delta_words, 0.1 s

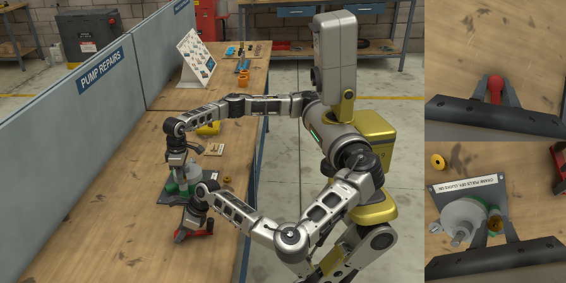R -171 778 1058, 0 100 0, -12 0 -99, 31. L -177 858 856, -53 85 0, 4 3 100, 31. Base. Camera 1725, -4 51 86, 100 8 0

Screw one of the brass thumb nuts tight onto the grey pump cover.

R near 1 cw 28 close 31 L right 0 tipaway 0 close 10 B500500500
